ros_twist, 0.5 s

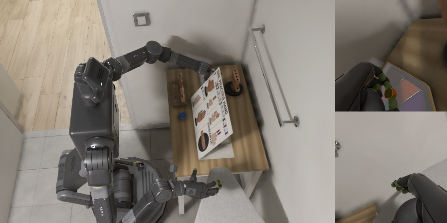R 449 -283 294, 56 64 -52, 78 -62 8, 96, tips 15 -12 123, 21 106 124, 4 106 125, -13 107 122, -28 104 102. L 598 490 23, -1 3 -100, -47 -88 -2, 6, tips 18 -31 107, 18 -61 108, 6 -45 63, -11 -43 56, -22 -42 51. Base. Camera 290 -790 1525, 2 57 -82, 99 -9 -5

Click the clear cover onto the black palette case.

right_twist: {linear: {x: 0.000, y: 0.000, z: 0.000}, angular: {x: 0.00, y: 0.00, z: 0.00}}
right_gripper: {position: 0.096}
right_thumb: {thumb_x: 0.000, thumb_y: 0.000, thumb_z: 0.000}
right_index: {index_x: 0.000, index_y: 0.000, index_z: 0.000}
right_middle: {middle_x: 0.000, middle_y: 0.000, middle_z: 0.000}
right_ring: {ring_x: 0.000, ring_y: 0.000, ring_z: 0.000}
right_little: {little_x: 0.000, little_y: 0.000, little_z: 0.000}
left_twist: {linear: {x: -0.002, y: 0.000, z: 0.003}, angular: {x: 0.00, y: 0.00, z: 0.00}}
left_gripper: {position: 0.000}
left_thumb: {thumb_x: 0.000, thumb_y: 0.000, thumb_z: 0.000}
left_index: {index_x: 0.000, index_y: 0.000, index_z: 0.000}
left_middle: {middle_x: 0.000, middle_y: 0.000, middle_z: 0.000}
left_ring: {ring_x: 0.000, ring_y: 0.000, ring_z: 0.000}
left_little: {little_x: 0.000, little_y: 0.000, little_z: 0.000}
cmd_vel: {linear: {x: 0.000, y: 0.000}, angular: {z: 0.000}}
